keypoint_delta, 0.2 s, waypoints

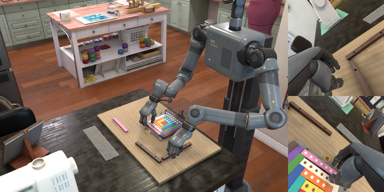R 9 944 1252, 6 99 9, -82 10 -56, 22, tips 16 27 124, 25 66 125, 6 66 124, -13 41 58. L 131 921 980, -1 100 0, 76 0 64, 24, tips 17 -27 123, 25 -67 125, 6 -67 125, -13 -40 67. Base. Camera 997, -1 52 85, 100 2 0

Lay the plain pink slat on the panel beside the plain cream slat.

R492501475535486515530501512t501500500i500500500m500501500r500499506 L500501499496499498503500504t500500500i500500500m500501500r500500500 B500500500
